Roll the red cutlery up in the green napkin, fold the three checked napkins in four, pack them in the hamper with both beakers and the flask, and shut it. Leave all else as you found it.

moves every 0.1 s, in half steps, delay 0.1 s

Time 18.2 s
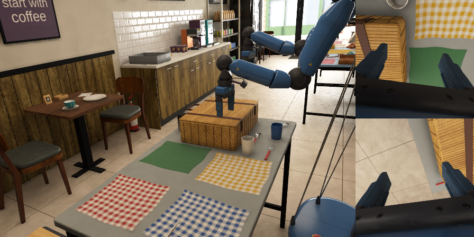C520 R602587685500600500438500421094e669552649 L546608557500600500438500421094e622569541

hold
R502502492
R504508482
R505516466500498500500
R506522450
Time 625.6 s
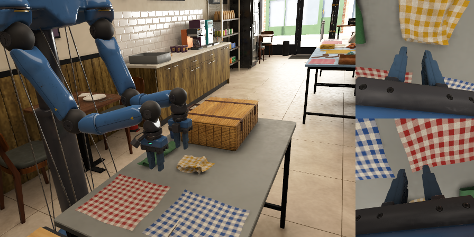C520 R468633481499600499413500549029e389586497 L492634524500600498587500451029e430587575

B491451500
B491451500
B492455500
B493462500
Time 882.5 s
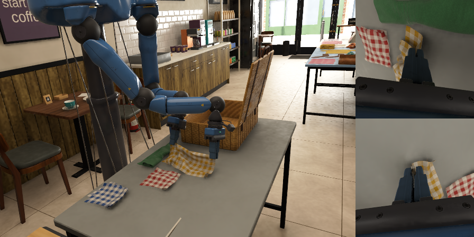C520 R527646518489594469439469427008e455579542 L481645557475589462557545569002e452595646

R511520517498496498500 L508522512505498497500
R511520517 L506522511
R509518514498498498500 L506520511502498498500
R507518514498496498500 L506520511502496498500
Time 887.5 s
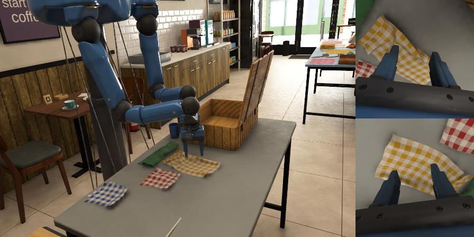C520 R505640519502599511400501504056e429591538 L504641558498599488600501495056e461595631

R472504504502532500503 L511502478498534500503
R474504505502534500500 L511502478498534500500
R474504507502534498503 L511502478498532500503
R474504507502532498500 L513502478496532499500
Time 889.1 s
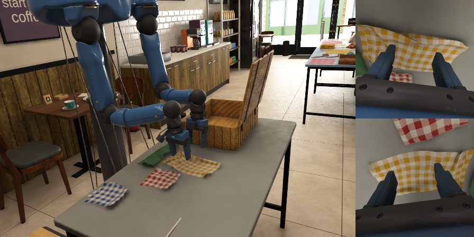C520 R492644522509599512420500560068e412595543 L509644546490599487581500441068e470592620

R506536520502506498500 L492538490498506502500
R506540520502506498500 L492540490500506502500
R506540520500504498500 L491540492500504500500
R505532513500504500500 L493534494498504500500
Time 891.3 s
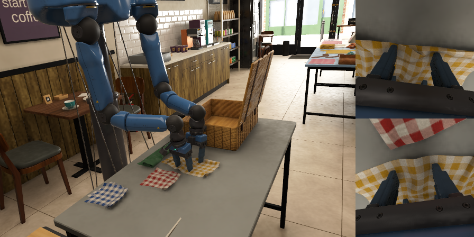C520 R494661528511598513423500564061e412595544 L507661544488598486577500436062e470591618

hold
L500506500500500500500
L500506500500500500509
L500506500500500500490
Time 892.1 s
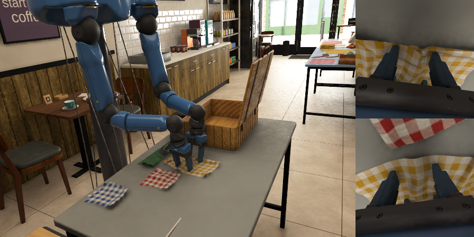C520 R494661528511598513423500564061e412595544 L506661544488598486577500436052e470591618

hold
hold
hold
hold
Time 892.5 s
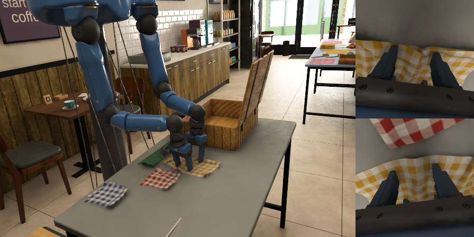C520 R494661528511598513423500564061e412595544 L506661544488598486577500436060e470591618

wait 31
R500506500500500500493 L500506500500500500494
hold
hold
hold
L500506500498500500497
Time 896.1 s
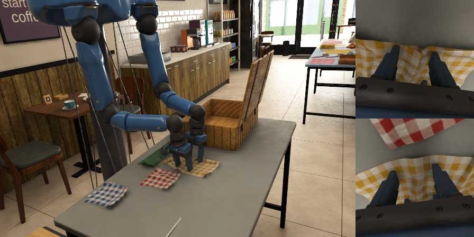C520 R494661528511599513423500564058e412595544 L506661544488598487577500436055e470591618

R500506498498500500497
L500506500500500500500
R500506500500500498500
hold
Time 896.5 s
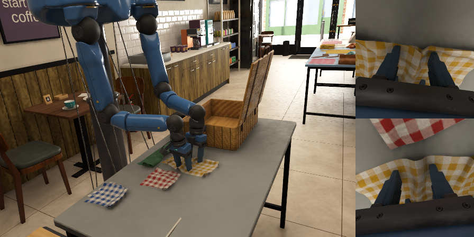C520 R494661528511599513423500564052e412595544 L506661544488598486577500436052e470591618

hold
R500506500500500500494 L500506500500500500494
hold
R500506498
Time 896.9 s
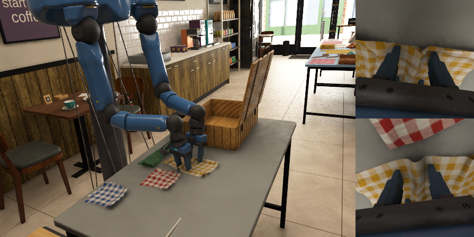C520 R494661528511598513423500564046e412595544 L506661544488598486577500436052e470591618

hold
hold
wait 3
R500506498498500500490 L502506500498500500490
R500506498498500500490 L502506500498500500490
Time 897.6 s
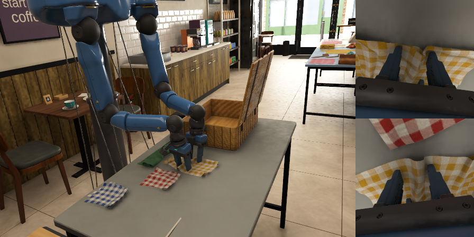C520 R494661528511598513423500564046e412595544 L506661544488598486577500436046e470591618

R500506500500500500490 L500506500500500500490
L500506500500500500490
L502506500500500500494
hold
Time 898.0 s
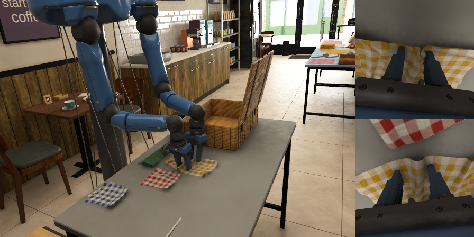C520 R494661528511599513423500564046e412595544 L506661544488598486577500436036e470591618

hold
R500506498500500498490 L500506500
hold
hold
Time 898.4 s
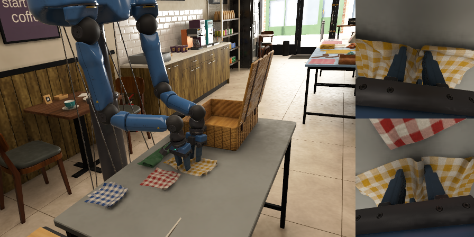C520 R494661528511598513423500564036e412595544 L506661544488598486577500436031e470591618

R500506500498500500494
hold
R500506500500500500500
hold
hold
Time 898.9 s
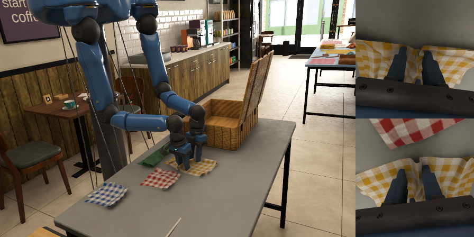C520 R494661528511599513423500564030e412595544 L506661544488598486577500436031e470591618

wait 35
R500506498500500500490 L500506500500500500490
R500506498500500500490 L500506500500500500490
R500506500500500500490 L500506500500500500490
hold
L500506500500500500492
R500506498500500498494
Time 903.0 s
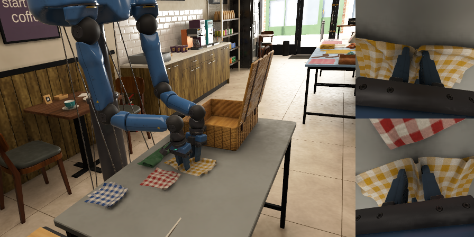C520 R494661528511599513423500564021e412595544 L506661544488598486577500436021e470591618

hold
hold
hold
hold
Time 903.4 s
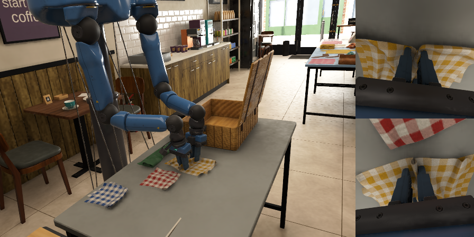C520 R494661528512598513423500564015e412595544 L506661544488598486577500436016e470591618

R500506500500500500492 L502506500500500500492
R500506500500500500492 L502506500500500500492
R500506498500500500495 L500506500500500500492
hold
hold
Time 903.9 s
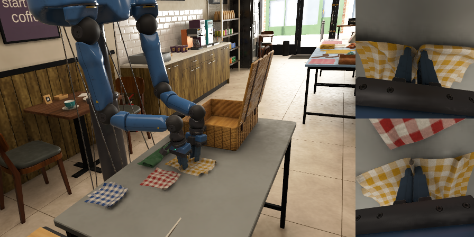C520 R494661528512598513423500564005e412595544 L506661544488598486577500437015e470591618

hold
R498506500 L502506500500500500494
hold
hold
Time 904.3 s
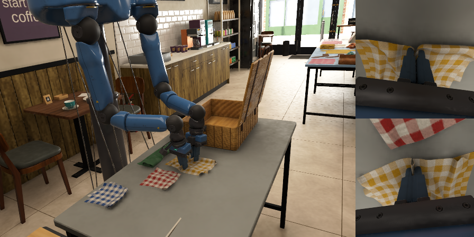C520 R494661528512598513423500564003e411595544 L506661544489598486577500437006e470591618

hold
hold
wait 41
R498498500 L500498500500500498500
R498490500498500500500 L500490502498500498500
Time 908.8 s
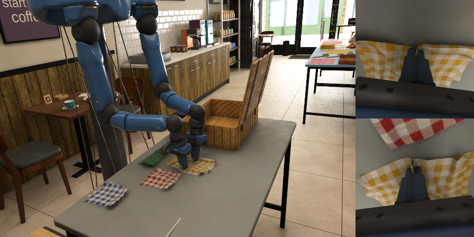C520 R494661528512598513423501564003e411595544 L507661544489598486577500437004e470591618

R500482500 L500482500
R500478500498500498500 L500478502498500498500
R500476500498500498500 L500476502498500498500
R500474500497500497500 L500476500498500498500
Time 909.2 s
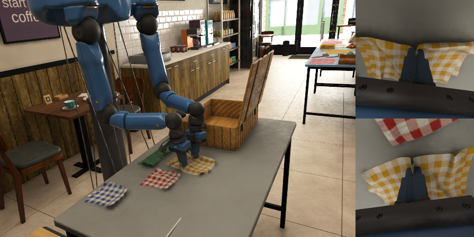C520 R494657528513598512423502564003e410595544 L507657544490598485577498437004e469592619

R502472500497498497500 L500472498497500497500
R502472498497498495500 L502470498497498495500
R504468499497498495500 L502468498497498495500
R505466497495498495500 L502466498495498495500
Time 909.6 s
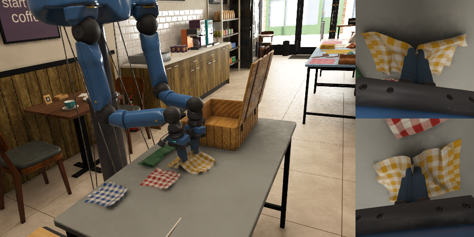C520 R494651528516598510423506563003e409595545 L507650544493598483578494437004e468592621

R505464497495498493500 L504464499495498493500
R507462497495498493500 L506464499495498493500
R509462496493496492500 L507464495493496492500
R514464493493496492500 L511464494493496492500
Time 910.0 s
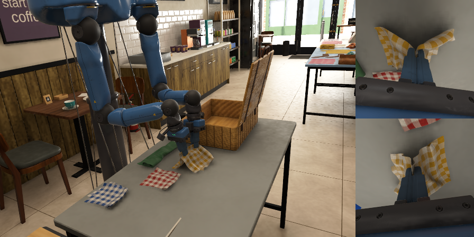C520 R496642527521598506422513561003e407595545 L508642543499598479578488439004e467593623

R519466490492496490500 L516464493492496490500
R523466488490494488500 L520466492492494488500
R528468485491494486500 L523470488491494486500
R532470482491494486500 L528472485489494485500
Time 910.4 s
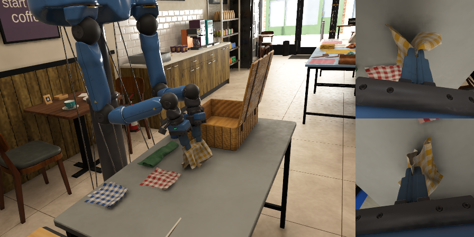C520 R500635525528596501421523557003e408595545 L512635541507596473579478443004e466593624

R535474481489492485500 L532474484491492486500
R537478481489492483500 L534478483489492483500
R537484479489492483500 L534484483489492483500
R537488479489494483500 L532488484491492484500
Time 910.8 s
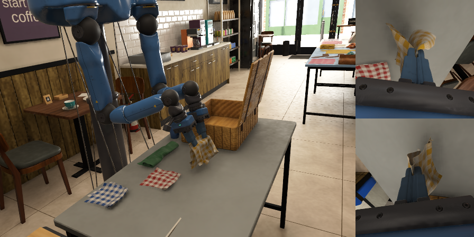C520 R508629521539592495422536550003e410595544 L519630538520592466579464450004e466593624

R537492481491494484500 L532492484491494484500
R534498483491496486500 L530498484491496486500
R530502484491496486500 L530504486491496486500
R528504485493496486500 L530504486493496486500
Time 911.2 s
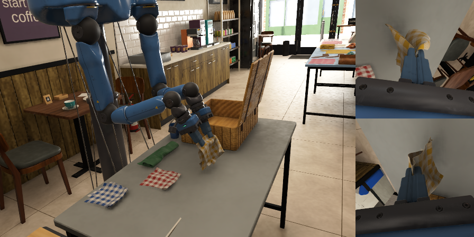C520 R516628516550586491424548544003e412595544 L526628534532586461576452456004e466593624

R525506487494498489500 L525504489494498489500
R521504490494498491500 L519504490494498491500
R511502494 L509502496
L502500498
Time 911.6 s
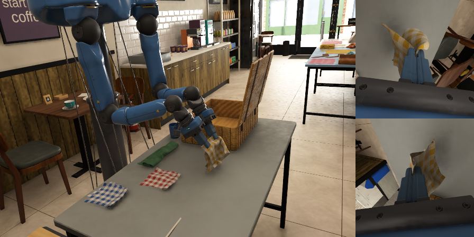C520 R521629514557582488428556540003e412595544 L531630532539582458573444460004e466593624

hold
hold
hold
hold
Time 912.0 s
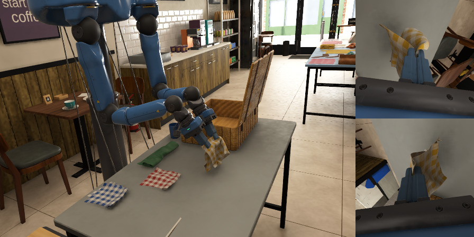C520 R521629514557582488428556540003e412595544 L531629531540582458573444460004e466593623

hold
hold
hold
hold
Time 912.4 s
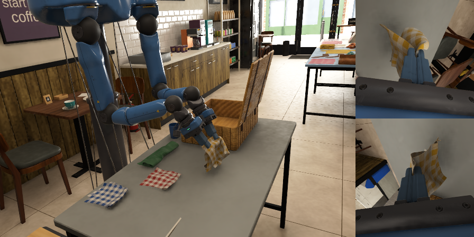C520 R521629514557582488428556540003e412595544 L531629531539582458573444460004e466593623

hold
hold
hold
hold
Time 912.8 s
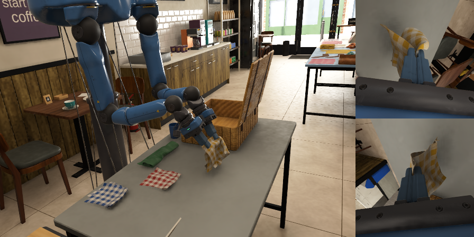C520 R521629514557582488428556540003e412595544 L531629531539582458573444460004e466593623

hold
hold
hold
hold
R498508500500500498500 L498510502498500498500
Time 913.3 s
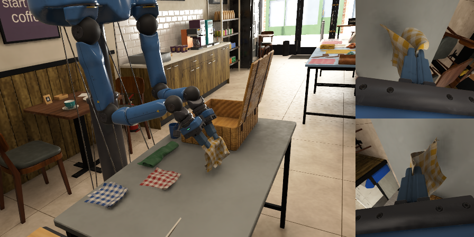C520 R521629514557582488428556540003e412595544 L531629531539582458573444460004e466593623

R496518501499500496500 L496520501
R493524505497500495500 L493522503498500498500
R491522506497500495500 L491520506497500495500
R486516509 L483518511
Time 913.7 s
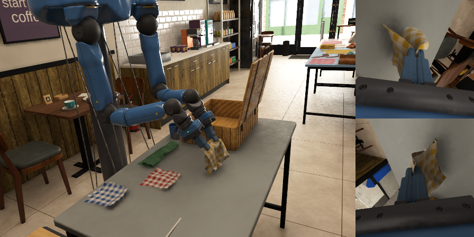C520 R520633514558580487429558540003e410595544 L530633532541581457572443461004e465593625

R479512512 L479512514498500498500
R475508513498500498500 L475508513
R472506515 L472508515
R472506515 L474506515500500498500
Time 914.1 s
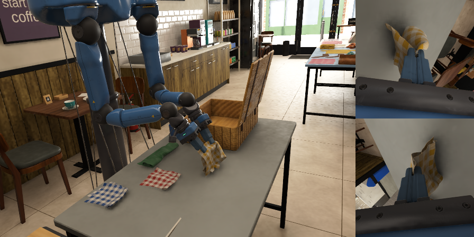C520 R516636517560579486430560539003e403595547 L525636535542579456571441461004e461595631

R474506515 L474506515
R474508515 L475508513
R475510513 L475510513
R477512513 L475512513
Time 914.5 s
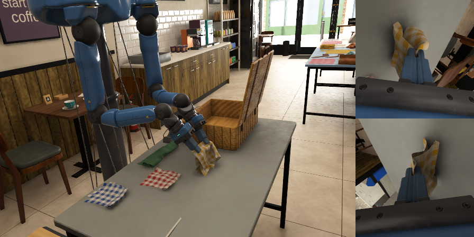C520 R510638520560579486430560539003e398595548 L520638538543579456570440461004e459595634

R477514513 L477514513
R477516513 L477514512
R479514512 L477514512
R479514512 L481514512
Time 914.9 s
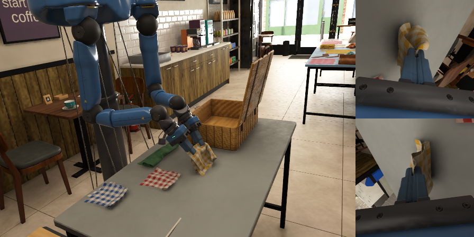C520 R505641523560579486430560539003e391594549 L514641541543579456570440461004e456595640

R484512509 L483512511
R491506504 L489506506
R496502501
hold
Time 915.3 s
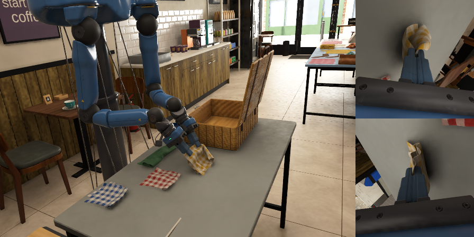C520 R502643524560579486430560539003e388594550 L511643542543579456570440461004e455595642

hold
hold
hold
R495506505 L495508503
R488514508 L488516508
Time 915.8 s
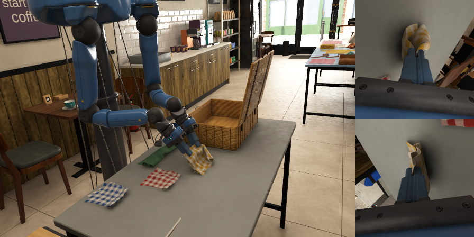C520 R502643525560579486430560539003e388594550 L511643542543579456570440461004e455595642

R484520509 L484520509
R481522510502500502500 L482520508500500502500
R481520510 L481520510501500504500
R482520508502500502500 L481520510
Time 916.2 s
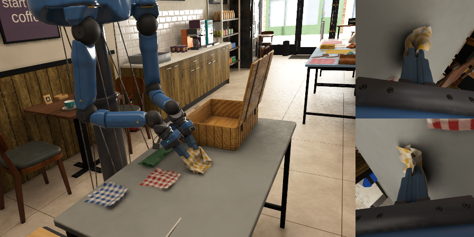C520 R498648527559579487430559539003e385593550 L508648544542579456571441461004e454595644

R484520509 L482520508502500502500
R484520509502500502500 L484520509
R484520509502500502500 L486518509502500502500
R486518509502500502500 L486518507502500502500
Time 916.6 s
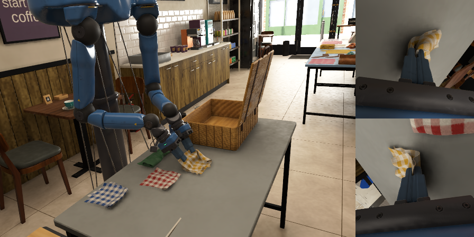C520 R494652529558581487429557540003e383593550 L504652547541581457572443461004e453595646

R488516508502500502500 L487518505502500502500
R489516506501500504500 L488518508501500504500
R489516506501500504500 L489516506501500504500
R488516508502500502500 L489514506502500502500
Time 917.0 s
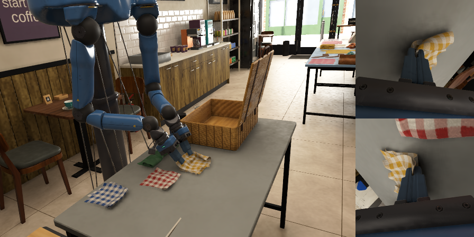C520 R492656530556582488427555541003e381593550 L501656548539582458573445460004e453595647

R489516506502500502500 L489514506502500502500
R491512504502500502500 L491514506502500502500
R493508503
R498504502 L498502502
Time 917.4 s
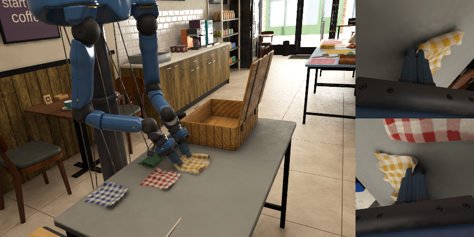C520 R489659531554583489426554541003e380592550 L499659549537583459574447460004e453595648

hold
L500502500
hold
R502494498502500502500 L502494498502500502500
R505482497503500507500 L505482497503502507500
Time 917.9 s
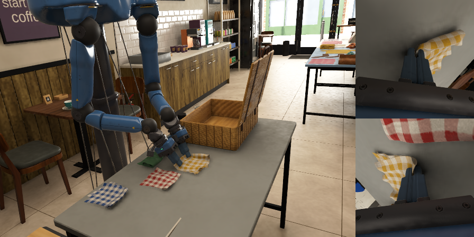C520 R489659531554583489426553541003e380592550 L499659549537583459574447459004e453595648

R507470495504500509500 L507472495504502509500
R509464496506500509500 L509464494506500509500
R509462496508500512500 L509460494508500512500
R509460496508500512500 L509458496508500512500
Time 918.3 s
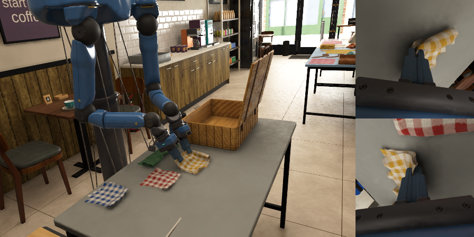C520 R491653531548587493423547543003e383593550 L500653548531587462577454457004e453595646

R505458497507500514500 L507458497507500514500
R502456498507500514500 L502458498507500514500
R498456502507500516500 L497456503509500514500
R493456505509500516500 L493454505509500516500
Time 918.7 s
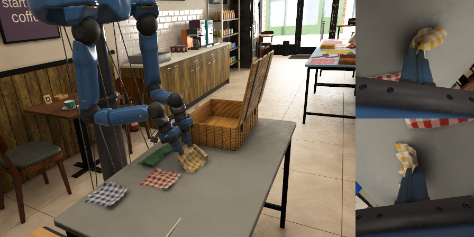C520 R492643530539592498419536546003e390594549 L501643548522592467582465454004e455595640

R488454508511500517500 L486456507510500519500
R481456510510500519500 L482456508510500519500
R477460513510500519500 L477460513511500517500
R470468516510500519500 L472466517511500517500
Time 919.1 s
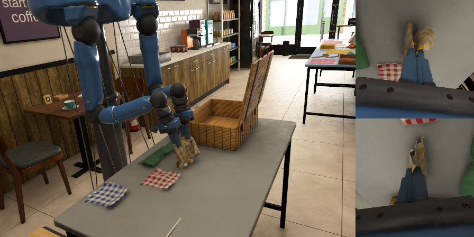C520 R488633532527596505415521548003e396595548 L498633550509596474585479452004e458595635

R465476519509500516500 L465476519509500516500
R461484522507500514500 L461486522507500514500
R458492524506500511500 L458492524506500511500
R456496525506500511500 L456496523506500511500
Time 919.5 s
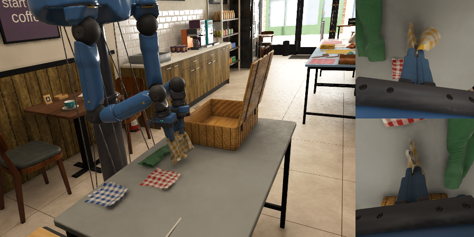C520 R480629536516598511413509549003e397595548 L490629554498598480587492451004e458595634

R461502522506500511500 L459502522506500511500
R467510520508500512500 L465510519508500512500
R479518514508500512500 L479518512508500512500
R491524504508500512500 L491524504506500511500
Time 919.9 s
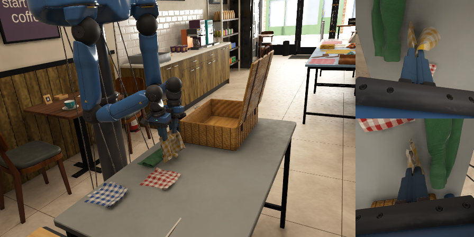C520 R472630541507598516413499549003e393595549 L482630559490598485587502451004e457595637

R505522497506500509500 L505522497506500511500
R516516491505500507500 L516516491505500507500
R523512487503500507500 L523510487503500505500
R526508483 L528508485
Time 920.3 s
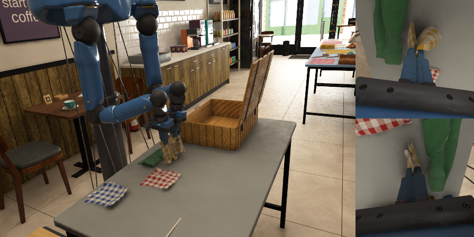C520 R474634540501598520413491549003e397595548 L484634558483598489587510451004e458595635

R526504485500500502500 L528506485502500502500
R528504485500500502500 L526504485
R528504485502500502500 L526504485500500502500
R526504485 L526506485502500502500
